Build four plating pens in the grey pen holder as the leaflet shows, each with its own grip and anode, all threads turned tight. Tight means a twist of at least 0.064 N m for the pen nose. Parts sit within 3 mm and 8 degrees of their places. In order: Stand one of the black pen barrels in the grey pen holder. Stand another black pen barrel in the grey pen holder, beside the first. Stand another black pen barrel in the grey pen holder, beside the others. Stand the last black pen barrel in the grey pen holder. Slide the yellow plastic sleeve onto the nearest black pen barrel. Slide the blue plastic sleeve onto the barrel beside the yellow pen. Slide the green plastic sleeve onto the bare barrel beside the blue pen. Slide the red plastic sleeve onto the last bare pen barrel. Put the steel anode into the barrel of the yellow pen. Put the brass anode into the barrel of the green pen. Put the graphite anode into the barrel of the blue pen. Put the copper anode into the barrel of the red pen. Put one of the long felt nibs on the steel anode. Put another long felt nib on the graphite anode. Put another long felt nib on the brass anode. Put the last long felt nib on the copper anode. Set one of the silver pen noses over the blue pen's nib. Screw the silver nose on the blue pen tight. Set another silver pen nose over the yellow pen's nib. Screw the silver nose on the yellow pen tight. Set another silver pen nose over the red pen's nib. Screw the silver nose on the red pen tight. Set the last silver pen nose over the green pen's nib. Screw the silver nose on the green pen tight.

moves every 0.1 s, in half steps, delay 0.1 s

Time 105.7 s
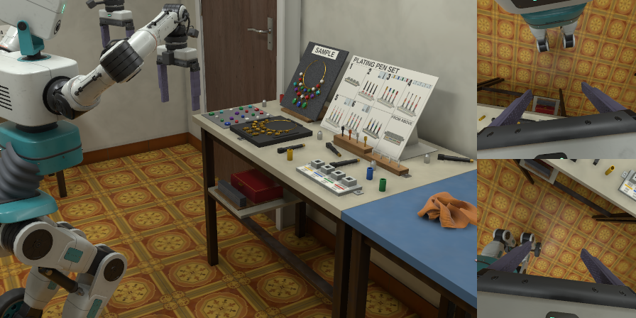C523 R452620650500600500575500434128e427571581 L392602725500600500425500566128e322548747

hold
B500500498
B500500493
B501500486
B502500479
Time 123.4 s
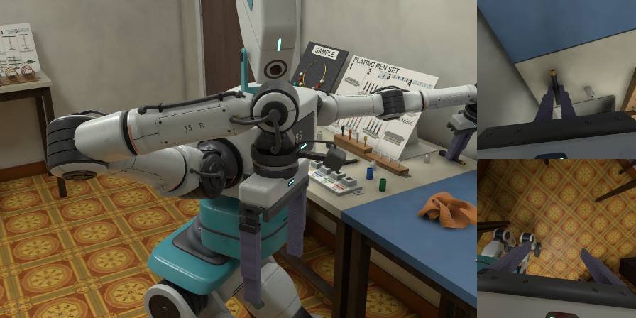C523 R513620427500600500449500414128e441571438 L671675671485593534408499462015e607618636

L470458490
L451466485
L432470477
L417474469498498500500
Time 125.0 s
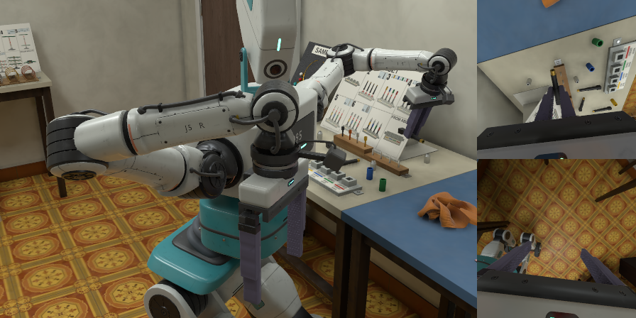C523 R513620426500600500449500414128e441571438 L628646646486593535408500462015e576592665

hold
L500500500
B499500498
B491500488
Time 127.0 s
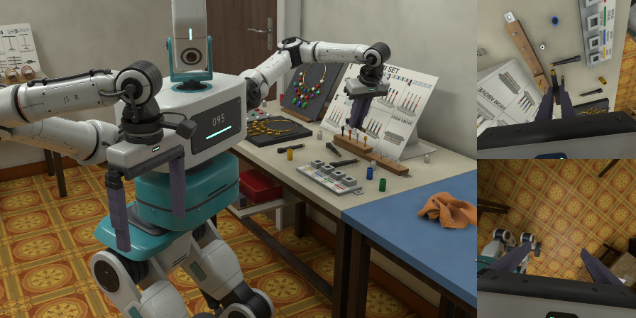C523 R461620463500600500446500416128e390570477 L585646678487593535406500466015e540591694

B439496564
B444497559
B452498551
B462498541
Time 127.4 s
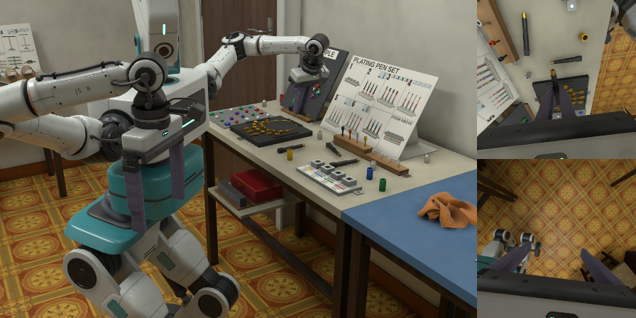C523 R462620479500600500462500407128e389570480 L543646713481593532414500449015e494591722

R502502498 L502500498 B473499529
B485500516
R500500498 L504502497 B497500507
B508500511
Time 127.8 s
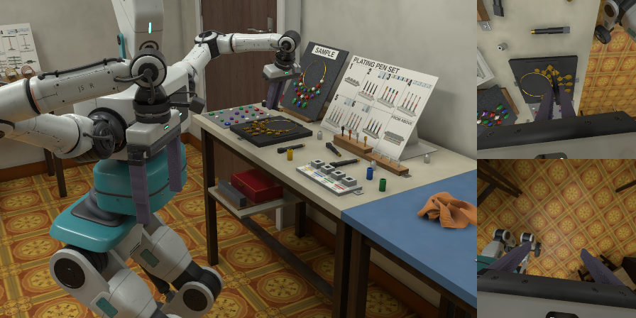C523 R461620486500600500470500405128e389570481 L525646725479593530418500442015e470591732

L502500498 B518500524
L500500502 B526501539
R504500501 B533502551
B539503561
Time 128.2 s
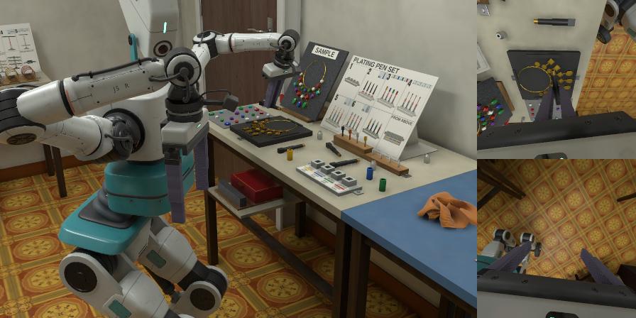C523 R480620487500600500478500402128e403571477 L522646731476593529424500436015e468591733

L498502500 B544503568
B547503572
B548503573
B548503572
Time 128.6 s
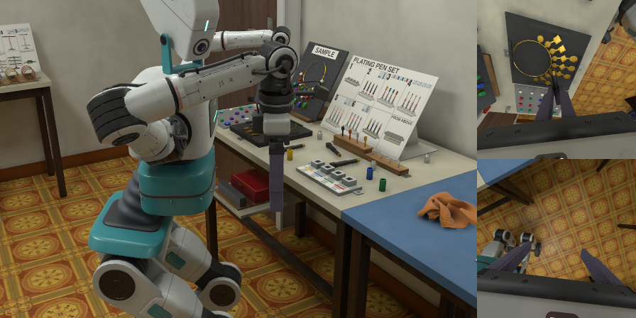C523 R528620500500600500502500400128e461570473 L512646747470593522441500419015e457591736

B545503568
B540503562
B534502553
L500498500 B527501541
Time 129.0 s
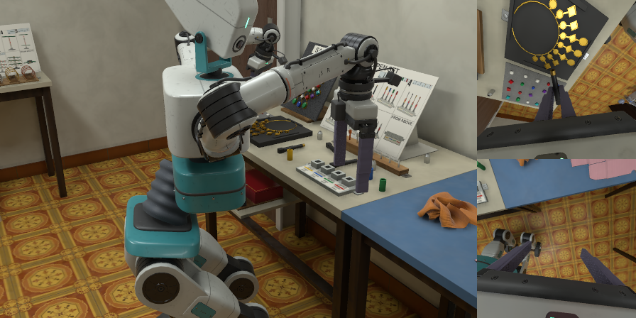C523 R561620517500600500519500402128e495570477 L502647758467593516456500410015e451591737

B518500528
R498500498 L500500500 B509500514
L502500500
R498500498
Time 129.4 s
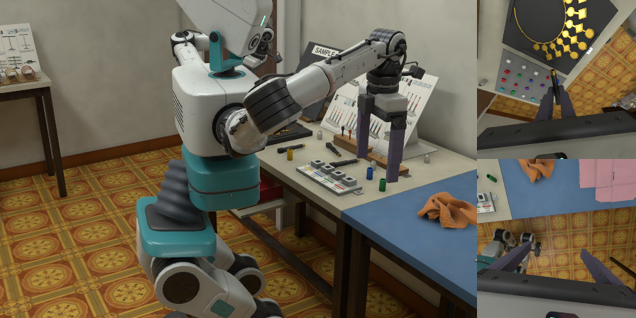C523 R573620526500600500526500403128e515570482 L497647761465593514462500407015e447591737

hold
hold
hold
L502500498
L513498480497502494500e497488496
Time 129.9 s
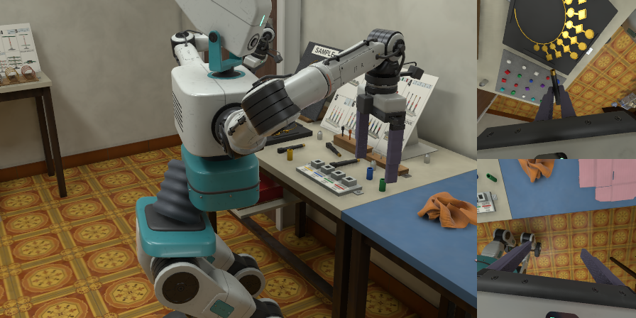C523 R573620525500600500526500403128e514571482 L498646761465593514462500407015e448592738

L526496458494506487500e488472490
L539494434491510481500e484472488
L551494418488512475500e489490493
L558496409486512474500
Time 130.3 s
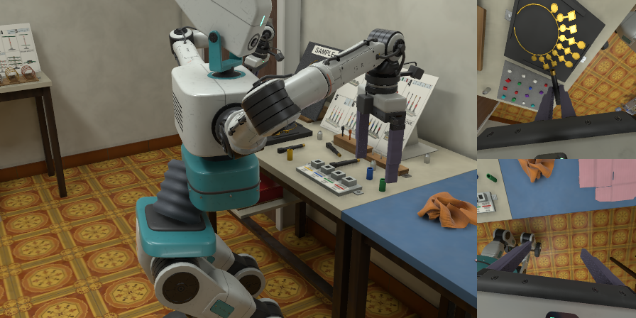C523 R573620525500600500526500403128e514571482 L503646753474596512458500409015e446588736

L559498405484512472500
L559500403482512472500
L559498403482512472500
L559500403482514474500
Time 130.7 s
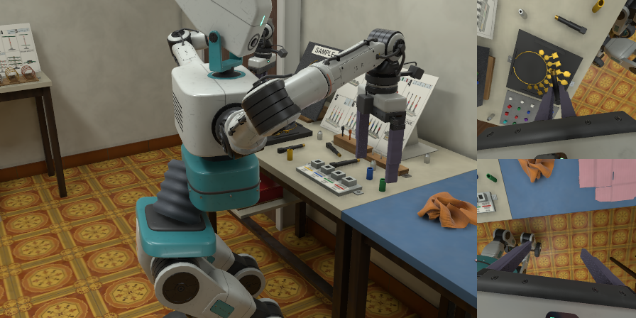C523 R573620525500600500526500403128e514571482 L517645730497600503449501414015e446592737

L559500403480514474500
L559500403480512474500
L561500401480512474500
L559502401480514474500e559588516
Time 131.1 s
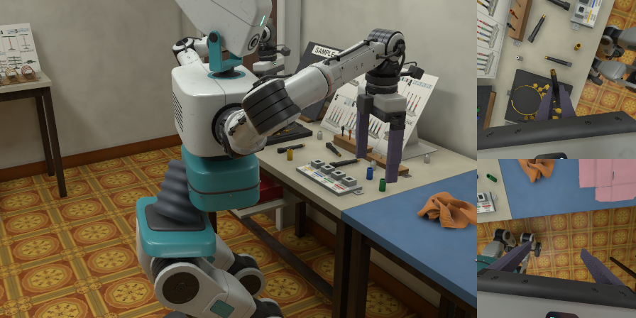C523 R573620525500600500526500403128e514571482 L528645712513599491442500419015e451600740

L559502403479514477500e551564507
L557500401479512477500e555558500
L557502401479512477500
L557504403479512477500
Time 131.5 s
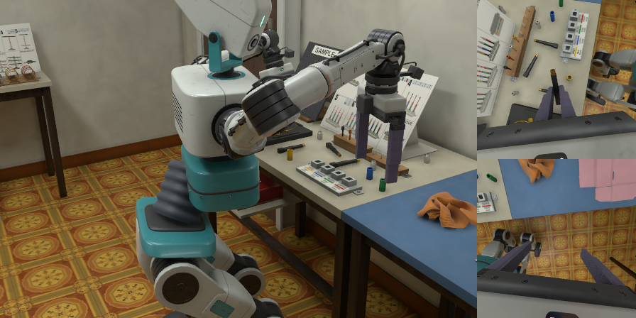C523 R573620525500600500526500403128e514571482 L541646690528592475434500425015e464618742

L555504403479514477500
L555504403477514477500
L553506404477512479500
L553508404477512479500
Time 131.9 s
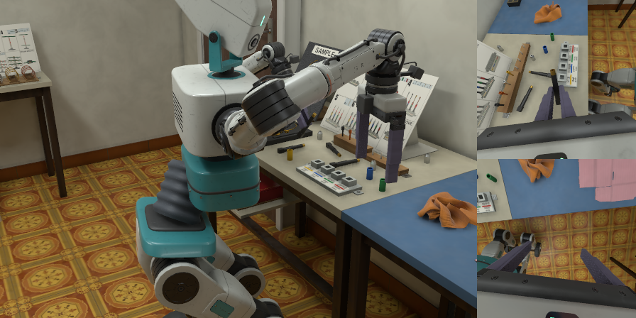C523 R573620525500600500526500403128e514571482 L553647669540581457427500432015e477631739

L551510404475512479500
L551514406475512481500
L551516406475512481500
L550520408475512481500
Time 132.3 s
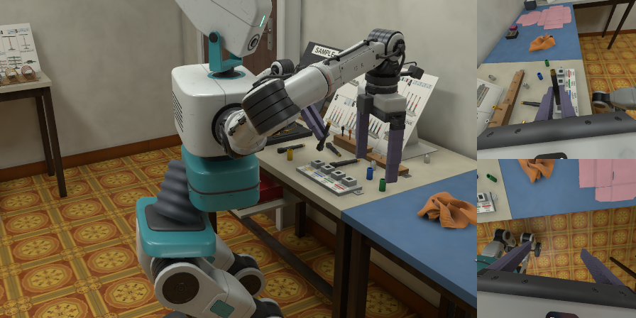C523 R573620525500600500526500403128e514571482 L564649648545566440420499439015e487644732

L548524410475512481500
L541528421477510483500
L535532434480508487500
L526532452484508490500
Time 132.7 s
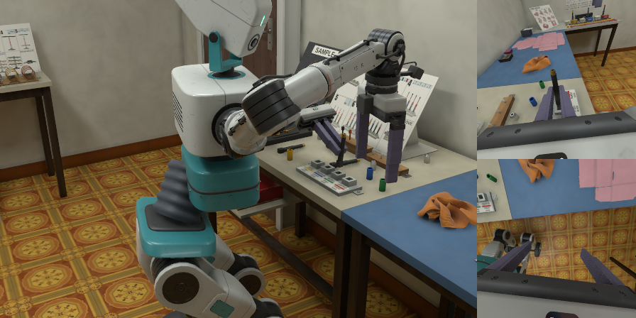C523 R573620525500600500526500403128e514571482 L575654626546545424415500448015e493661718

L518528467489506493500
L510516484494502497500
hold
L499500506500500500500
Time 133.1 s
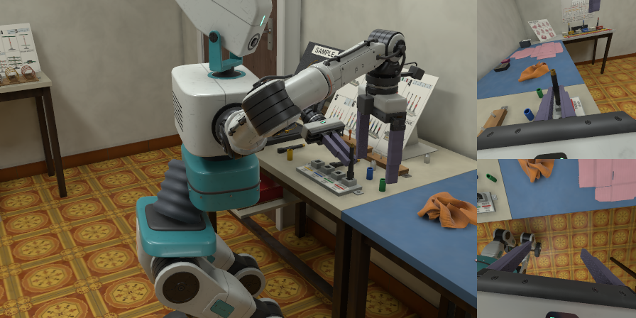C523 R573620525500600500526500403128e514570482 L579658621546538420413501451015e492663715

hold
L499500504
hold
hold
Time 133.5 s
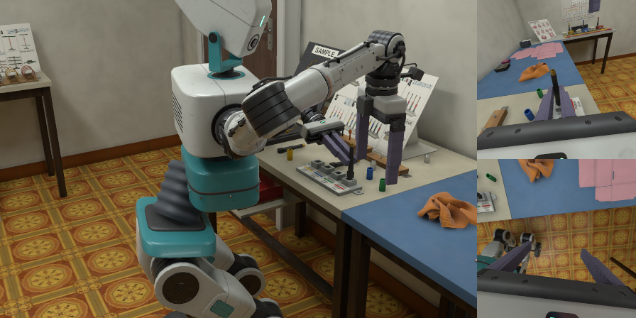C523 R573621525500600500526500403128e514571482 L579657621546538420413502451015e492663715

R501496506 L501502504
Le501490510
R501496506 Le503482518
hold
hold
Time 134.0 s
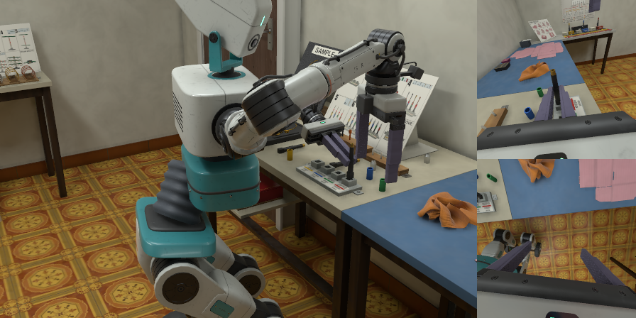C523 R573620526500600500526500403128e514571482 L579658622546538420413501451015e493662717

hold
hold
hold
L500500500e501494506
Le505472523
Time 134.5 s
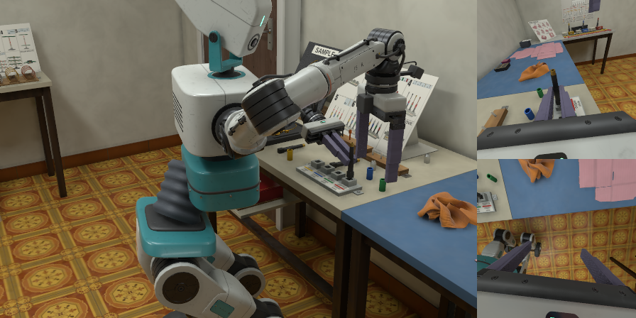C523 R573620525500600500526500403128e514570482 L579657621546538420413501451015e493661717

Le510452539
Le512444541
Le511444537
Le512446531
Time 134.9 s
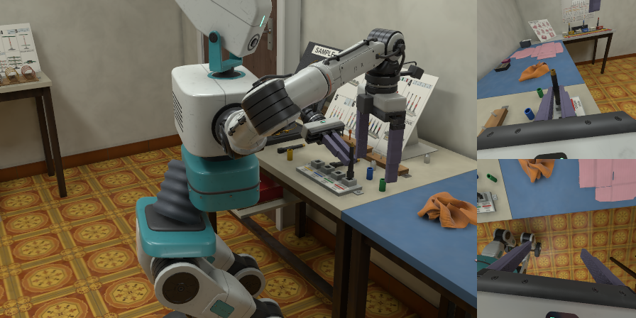C523 R573620525500600500526500403128e514571482 L579657621546538420413501450015e495652724

L500500500e512446527
Le514444524
Le513446520
Le510462513
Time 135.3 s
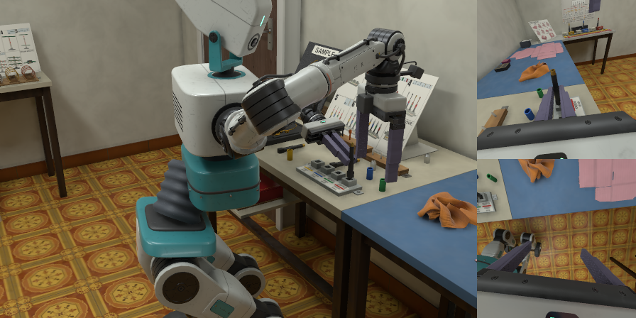C523 R573620525500600500526500403128e514570482 L579657621546538420413501450015e497640730

hold
hold
hold
L495500497496500499500
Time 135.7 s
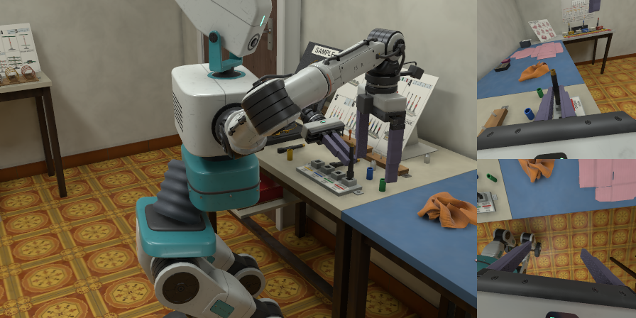C523 R573620525500600500526500403128e514570482 L579657621546538420413501451015e499635732

L493502495494498499500
L498508498496494499500
L500512500498492500500
L498510500500504500500e503490504
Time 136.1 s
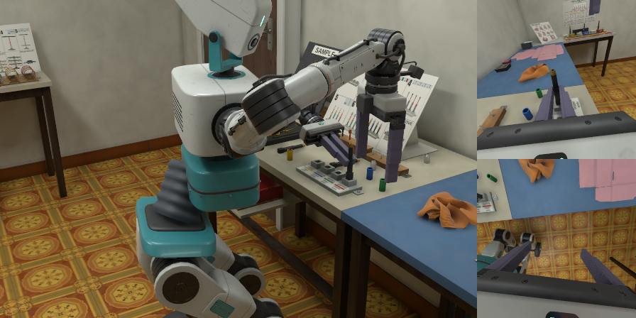C523 R573620525500600500526500403128e514570482 L579658621548535420414500449015e497637732

L496506503500516500500e511478505
L498504500500504500500
L498502498502488500500
L500500498502494500500
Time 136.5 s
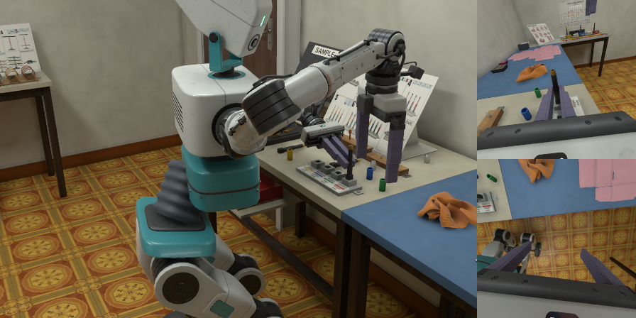C523 R573620525500600500526500403128e514571482 L578660621545535418412500452015e498634732

L502502500500512502500e510498497
hold
L500502502500500500500e502490502
L498502502500492498500e499486504
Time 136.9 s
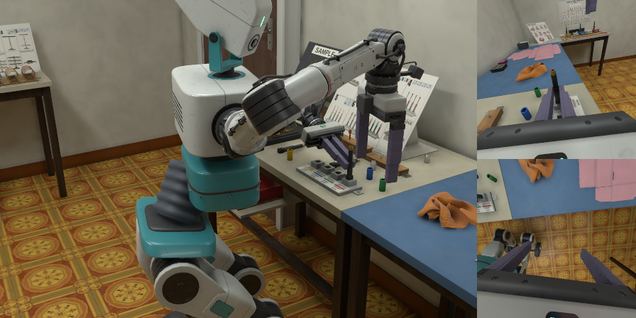C523 R573620525500600500526500403128e514571482 L579660621544536417412500453015e499634732

hold
hold
L500502500
L500508500
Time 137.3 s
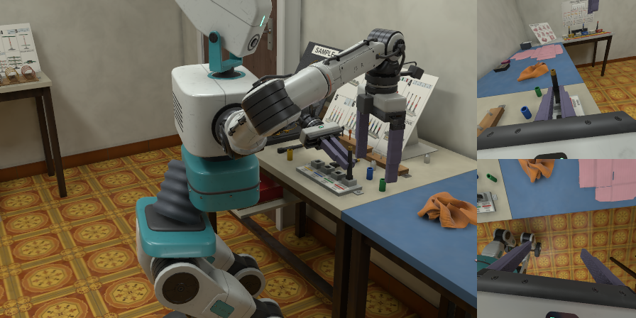C523 R573620525500600500526500403128e514571482 L578660621547535419413501450015e499632733

L500514500
L500514500
L500510500500500500512
hold
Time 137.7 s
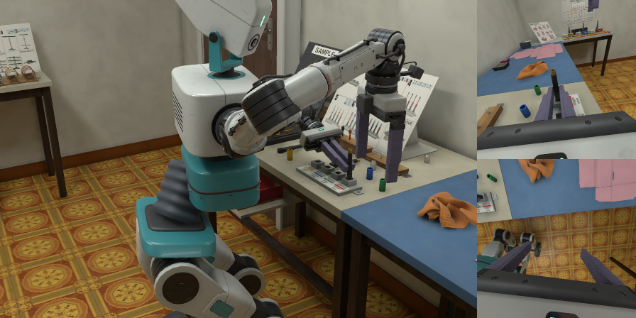C523 R573620525500600500526500403128e514571482 L578662621547535419413501450015e499633733

hold
hold
hold
L500500500
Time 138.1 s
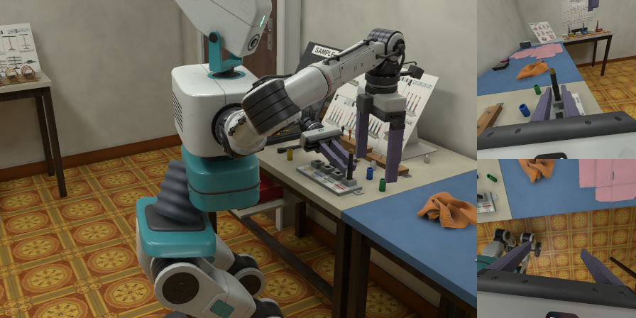C523 R573620525500600500526500403128e514571482 L578663621547535419413501450027e498633733

hold
hold
hold
hold
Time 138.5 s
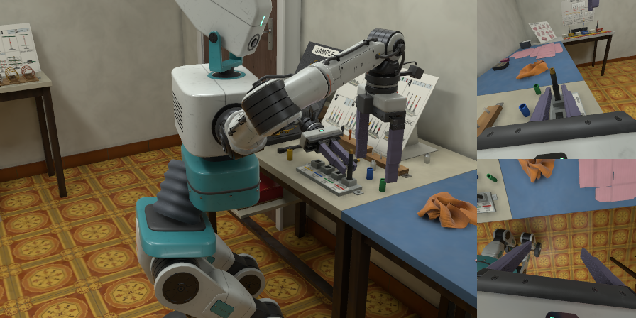C523 R573620525500600500526500403128e514571482 L578663621547535419413501450027e498633733

L490486516
L483474535505502503503
L489478554522506511500
L500488569539510521506
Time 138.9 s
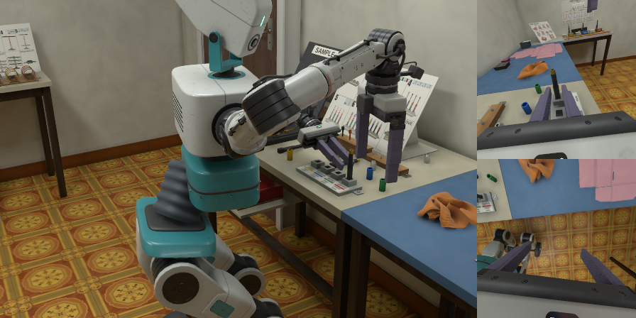C523 R573620525500600500526500403128e514571482 L577660624546537419413500451027e495631735

L505496580552510527500
L506504588559510530506
L507510590560512528500
L507514592560512526500e563438473
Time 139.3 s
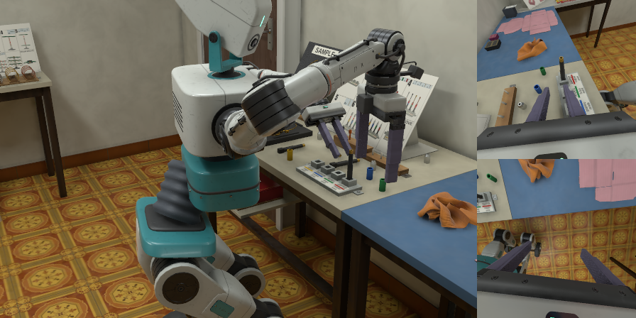C523 R573620525500600500526500403128e514571482 L577659644528574439409501458036e504616734

L507516594562512526500
L507514596564512523500
L507516596564512521500
L507518596564512521500
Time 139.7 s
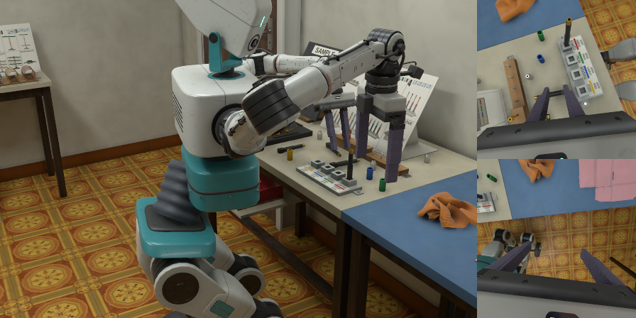C523 R573620525500600500526500403128e514571482 L578662661511595471406500467036e514607729

L508518588559510518500
L508518574552508513500
L506518556542506508500
L505516538529506506500
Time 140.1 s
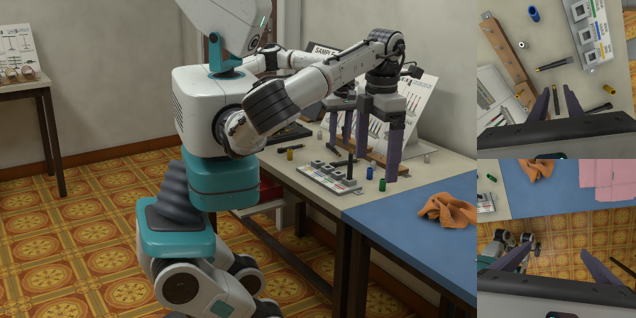C523 R573620525500600500526500403128e514571482 L579666680497599512403500474036e524601720

L503510518515504504500
hold
L500500500
L500500500
